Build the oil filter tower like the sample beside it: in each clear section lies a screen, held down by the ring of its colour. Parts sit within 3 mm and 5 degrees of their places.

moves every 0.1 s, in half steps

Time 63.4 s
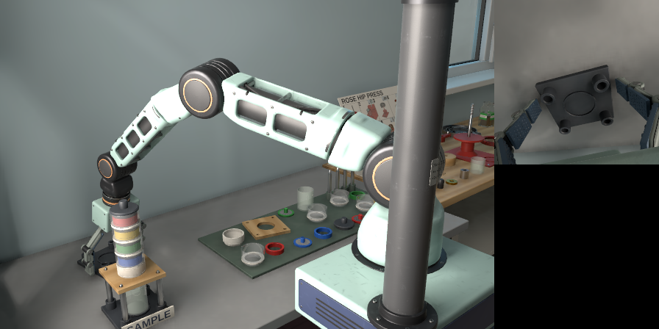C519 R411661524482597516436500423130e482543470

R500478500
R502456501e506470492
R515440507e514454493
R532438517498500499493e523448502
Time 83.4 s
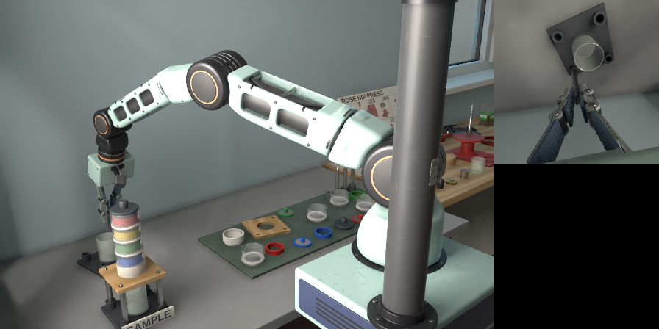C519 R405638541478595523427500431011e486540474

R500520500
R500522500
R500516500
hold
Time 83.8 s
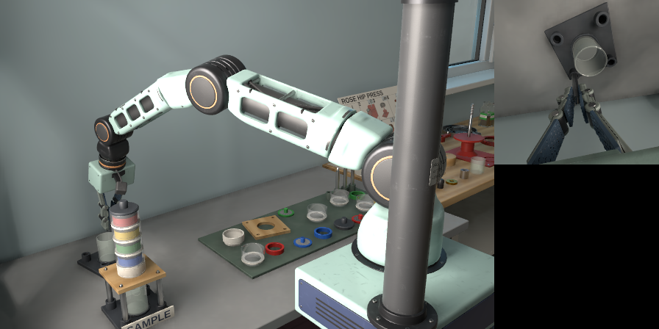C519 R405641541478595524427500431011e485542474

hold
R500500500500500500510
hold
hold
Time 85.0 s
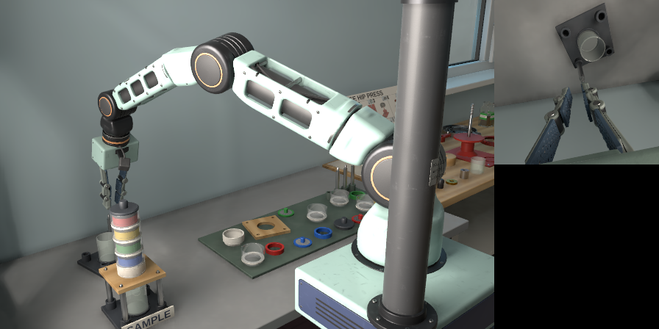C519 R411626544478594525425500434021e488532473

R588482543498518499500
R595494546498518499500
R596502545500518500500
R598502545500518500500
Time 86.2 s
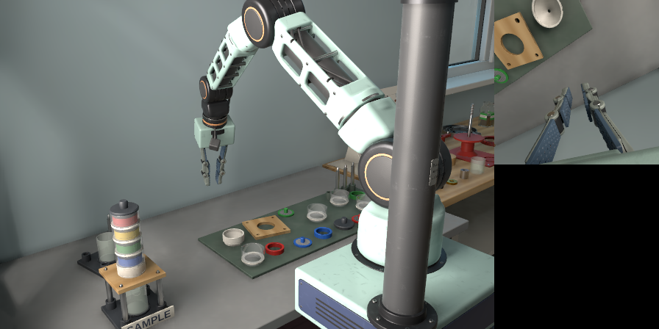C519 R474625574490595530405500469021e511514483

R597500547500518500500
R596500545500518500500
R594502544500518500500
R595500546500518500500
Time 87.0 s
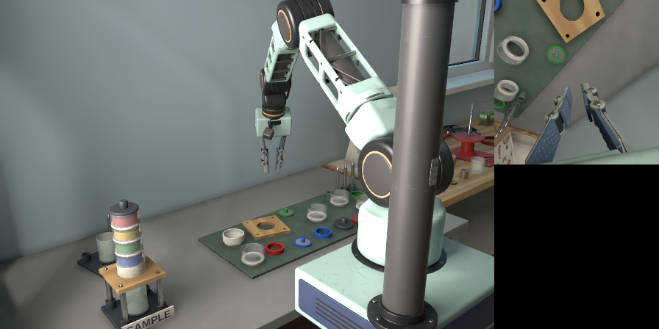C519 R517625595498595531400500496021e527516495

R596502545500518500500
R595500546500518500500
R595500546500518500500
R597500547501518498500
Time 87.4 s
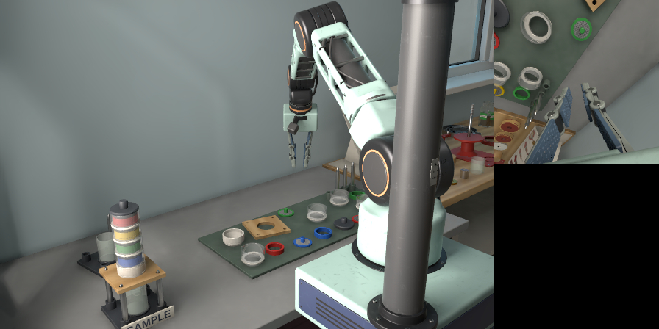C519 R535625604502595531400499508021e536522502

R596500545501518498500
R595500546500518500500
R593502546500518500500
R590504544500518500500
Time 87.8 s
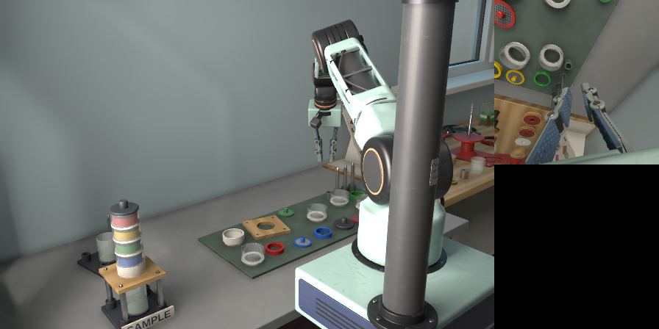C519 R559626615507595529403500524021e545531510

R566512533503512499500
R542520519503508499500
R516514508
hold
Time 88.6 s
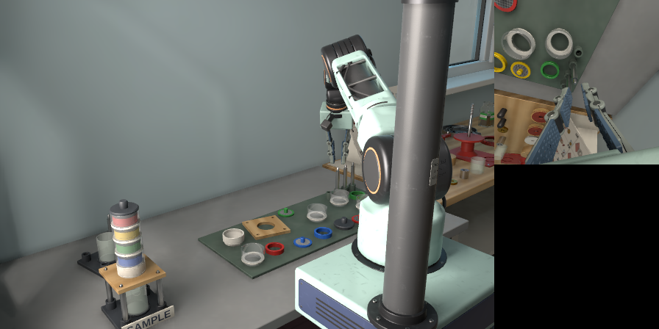C519 R567629619509595530404500529021e551539513

R500532500
R500544500
R500544500
R500540500503500499500
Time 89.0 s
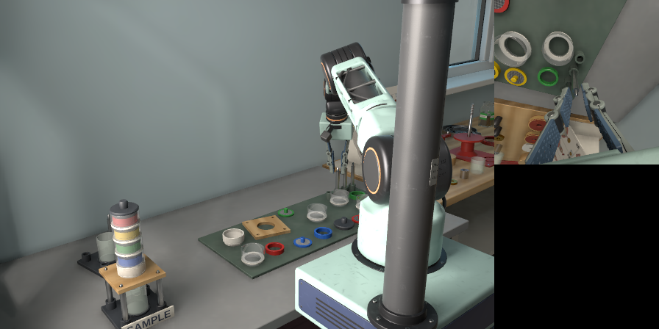C519 R567638619509595530404500529021e551543515

R502532501
R500520500
R500510500
hold
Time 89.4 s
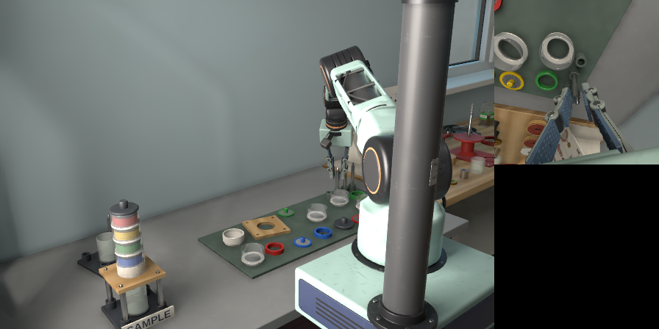C519 R567642619509595531404500529021e550545515

hold
R500500500500500500487
hold
hold
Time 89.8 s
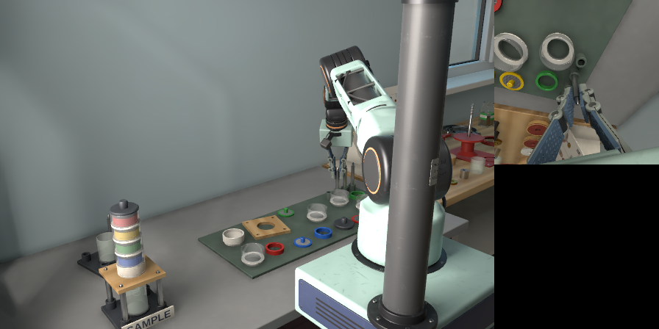C519 R567642619509595531404500529011e550545515

hold
hold
R500500500500500500497
R500500500500500500497
R500500500500500500504
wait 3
R500478500
R500452500e492478494
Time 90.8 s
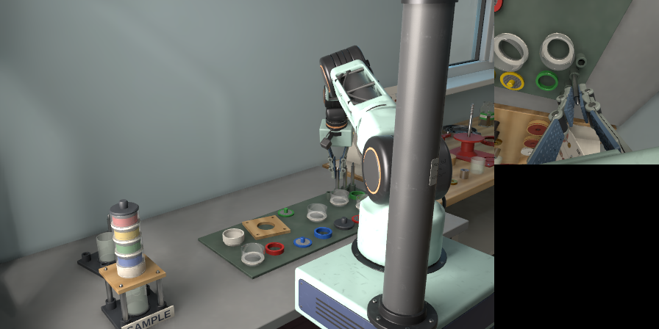C519 R567641619509595531404500529011e550544515

R500426500
R495416497
R479412488500496500500
R458418476500492500500
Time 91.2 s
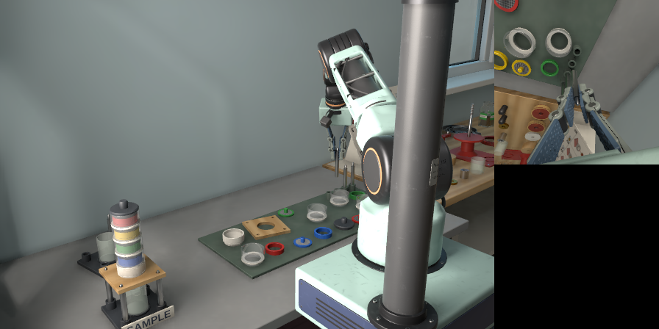C519 R565623618509595532404500527011e548534511

R433438464498488499500
R416462457498484499500
R408482451498482499500
R407490448497482501500
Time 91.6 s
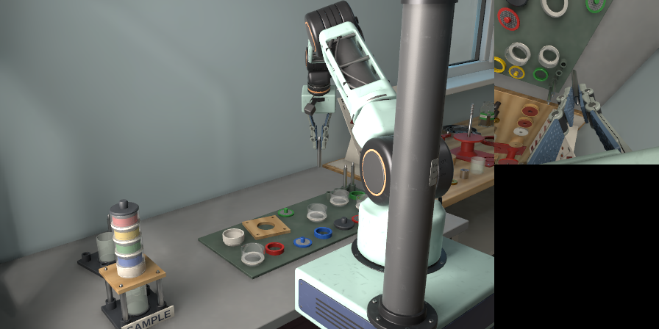C519 R548613609506595532401500516011e540520503

R406496450499482502500
R407498453500482500500
R406500450500482500500
R405500449498482499500
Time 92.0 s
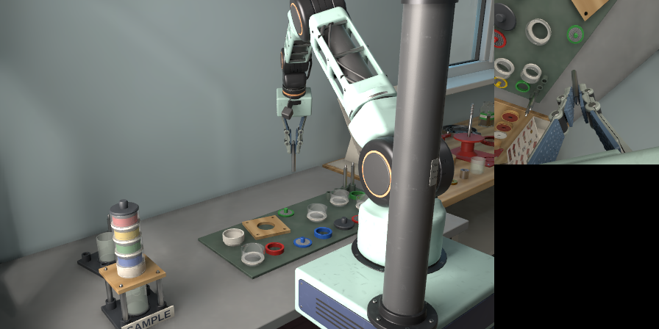C519 R527613598501594533400500502011e532512494

R406500450497482501500
R406500450499480502500
R406500450500480500500
R405500449498482499500
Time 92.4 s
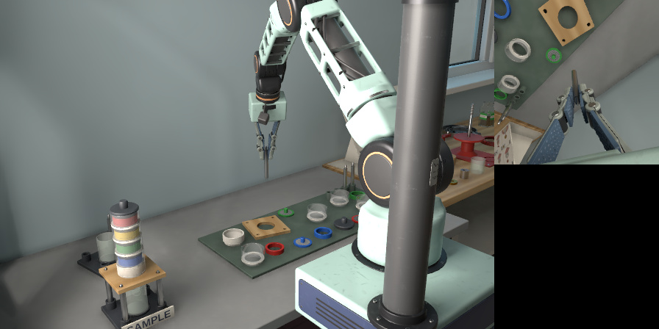C519 R509613588497595532401500490011e526508487

R406500452498482499500
R406502450499482502500
R406500450499482502500
R405498449499482502500
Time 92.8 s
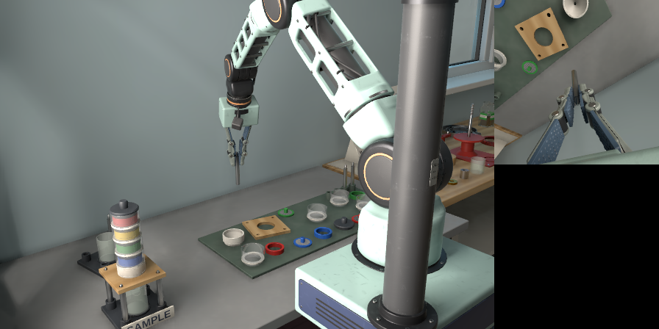C519 R489613577492595531403500476011e519506481

R405500449500482500500
R406500450500480500500
R406500450500480500500
R405500449500482500500
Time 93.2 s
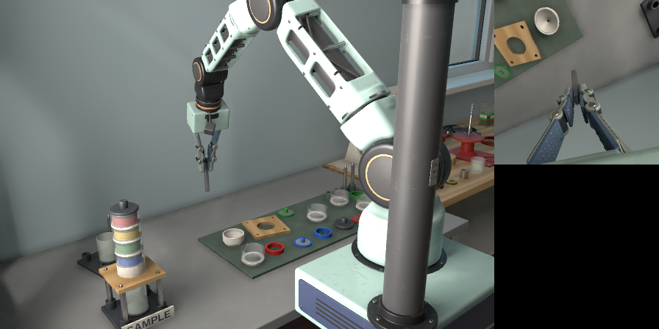C519 R465613565488595530408500461011e513506476

R406500450500482500500
R405500449499482502500
R406500452499482502500
R406500452500482500500
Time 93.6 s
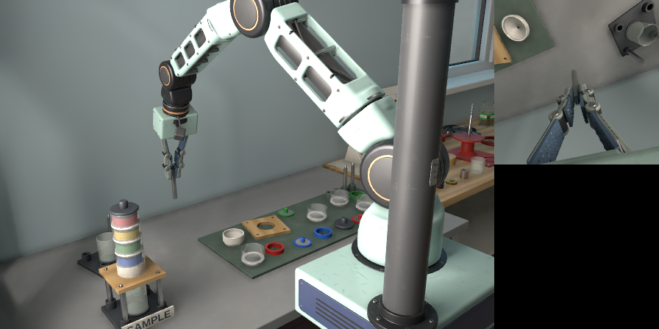C519 R444613554484595527414500449011e506509472

R406500450502480501500e461522480
R405500449502480501500
R406500450500482500500
R406500450499482502500
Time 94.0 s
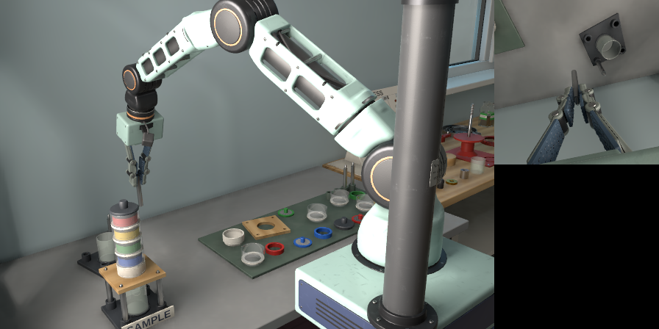C519 R423613542480595525422501437011e497515468

R406506450499482502500
R406510450502482501500
R409524453502482501500
R415538456499484502500
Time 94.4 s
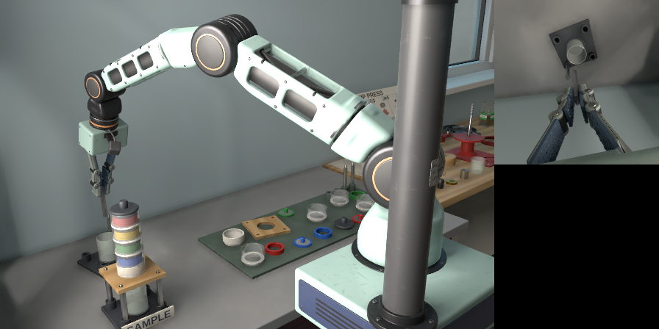C519 R403615532477595523432501427011e489526467

R433562464499486502500
R454578476501490503500
R476572489
R495552497
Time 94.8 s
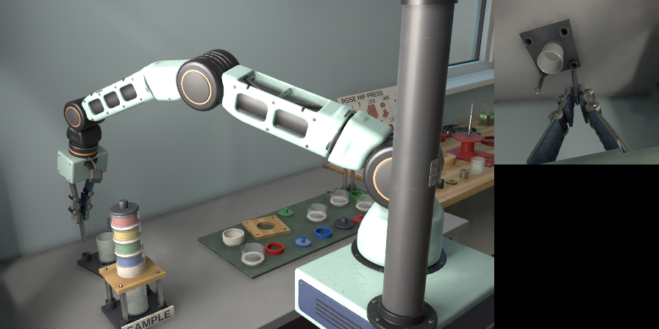C519 R392630526475595521437500422011e482539467

R502528501
R502512501
hold
hold
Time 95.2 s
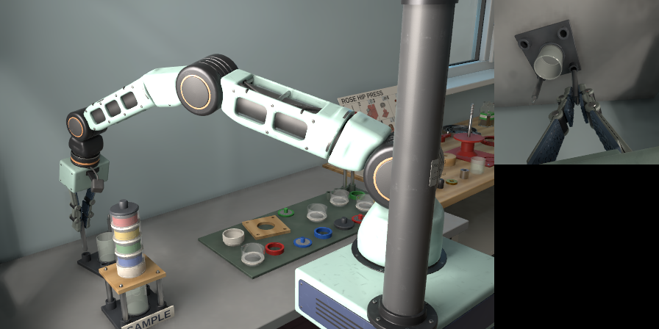C519 R393634526474594521437500422011e482541467

hold
R498508499
R498518499
R498524499
R500522500
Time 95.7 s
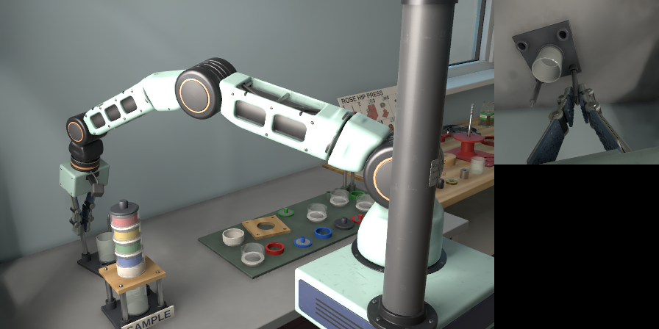C519 R392637526475594521437500422011e481543468

R500522500
R500522500
R500514500
hold
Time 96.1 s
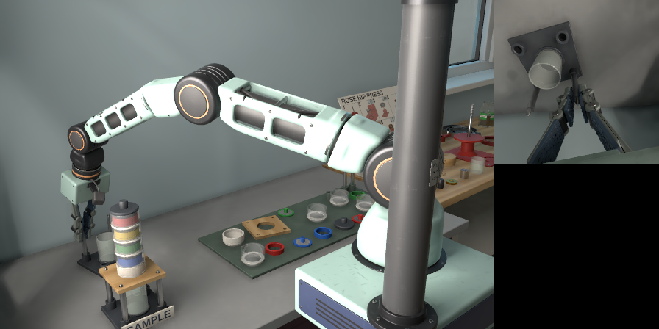C519 R392642526474594521437500422011e481545468

R500500500499500497500
hold
R500500500500500500500
hold
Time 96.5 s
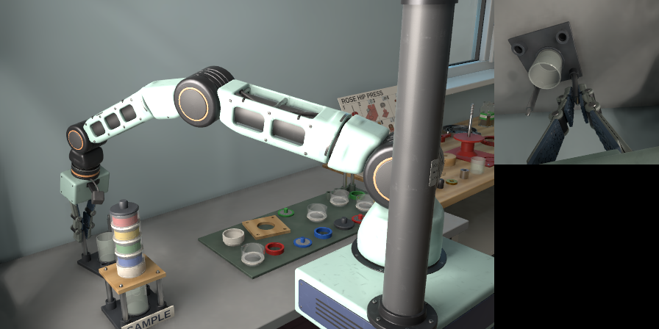C519 R392642526475595521437500422011e480546468

hold
R500500500500500500510
hold
hold
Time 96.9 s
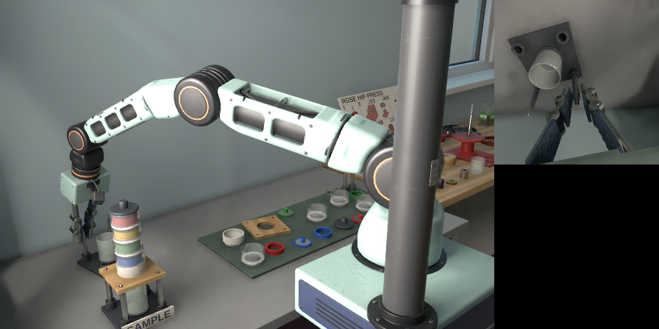C519 R392642526475595521437500422021e480545468

hold
R500496500
R500478500
R500456500
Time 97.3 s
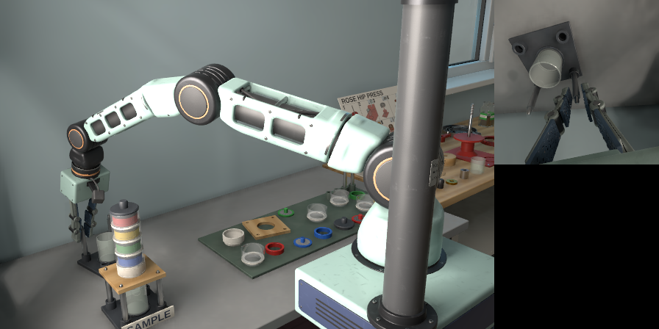C519 R392640526475595521437500422021e481544468

R502440501
R509436504500502500500
R541446521500508500500
R572464540500514500500
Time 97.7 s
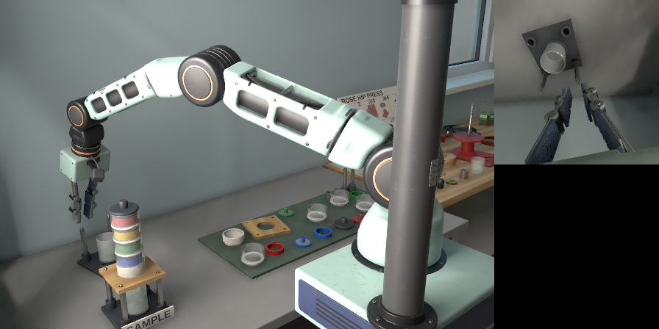C519 R396627528475594522435500424021e484534467

R589484550500516500500
R595496553500516500500
R595502551500518500500
R597500552500518500500
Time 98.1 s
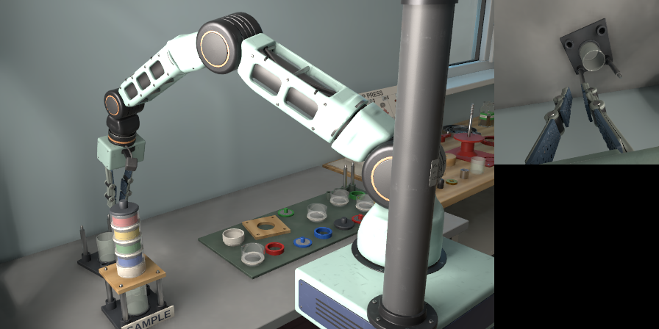C519 R416625539477594525426500433021e493522470

R595500551500518500500
R595500551500518500500
R595502551501518498500
R595500551501518498500
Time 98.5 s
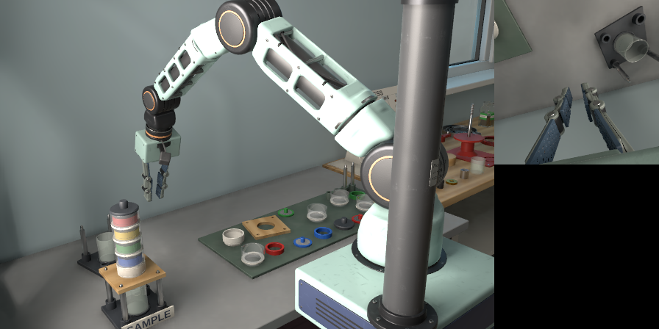C519 R437625550481594528418500443021e501515473

R597500552500518500500
R595500551500518500500
R593502552500518500500
R594502550501518498500
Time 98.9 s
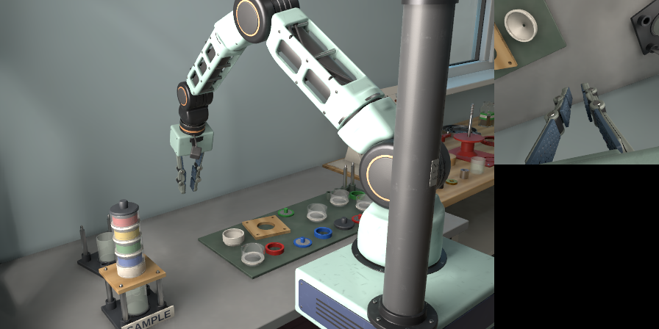C519 R458625562484594531411500455021e509511478

R597500552501518498500
R596500554500518500500
R595500553500518500500
R595500551502518501500
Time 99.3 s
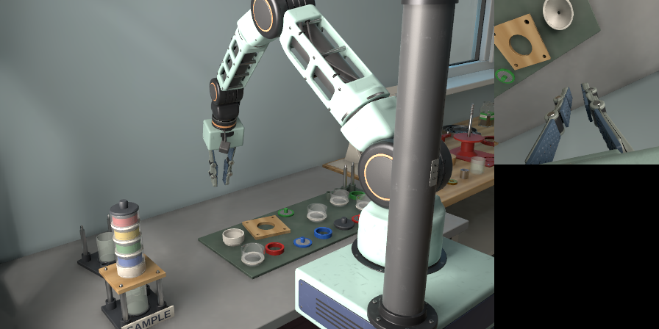C519 R479625573489594533405500468021e516510483

R595500551502518501500
R597500552501518498500
R595502553501518498500
R593500552502518501500e523512526
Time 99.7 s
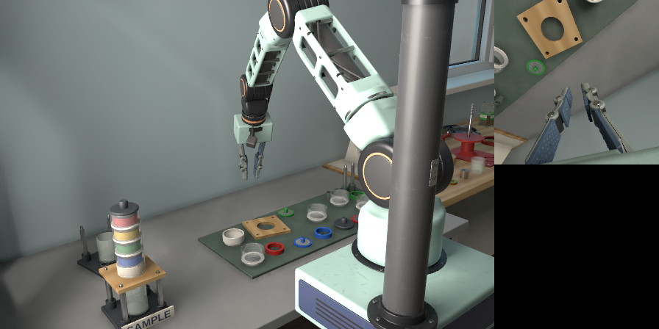C519 R500625585493594535402500481021e524511489

R595500551502518501500e525514527
R595500551501518498500e530516530
R595500551501518498500e534518531
R595500551502518501500e534522531
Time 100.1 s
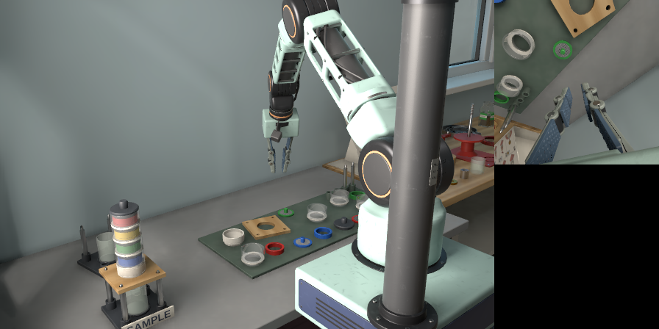C519 R521625596498593535400500495021e530515496

R595500553502518501500e534526531
R594502550503518499500
R595500553503518499500
R595500551500518500500
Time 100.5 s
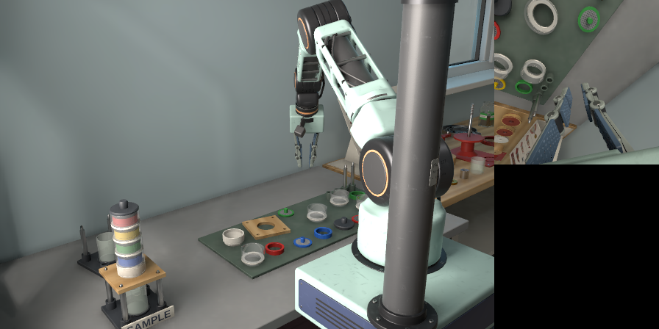C519 R542626607503593536400500508021e538521503

R595500551502518501500
R595502551503518499500
R595500553503518499500
R589502550503516499500
